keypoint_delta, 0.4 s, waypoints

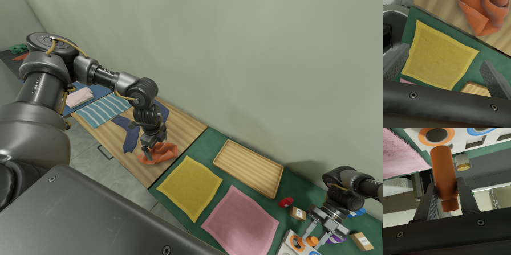R 447 695 49, -58 58 -57, 71 0 -71, 30. L -155 556 376, 0 100 0, 42 0 91, 110. Base. Head 25 48. Camera 816, 0 75 67, 100 0 0

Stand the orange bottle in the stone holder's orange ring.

R497517501502499498495498503 L500500500
